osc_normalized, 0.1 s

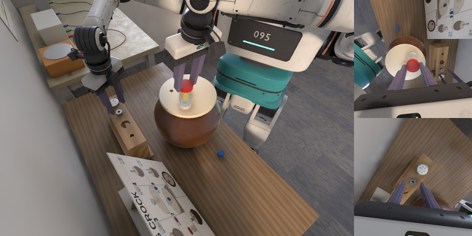R 477 -363 913, 0 0 -100, -100 -7 0, 50. L 376 -133 1050, -7 -16 -98, 91 -42 1, 45. Base. Camera 748 75 1441, -51 -33 -80, -53 85 -1

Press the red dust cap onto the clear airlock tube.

[0.000, 0.000, 0.000, 0.000, 0.000, 0.000, 0.23, 0.000, -0.001, -0.020, 0.000, 0.000, 0.000, 0.45, 0.000, 0.000, 0.000]
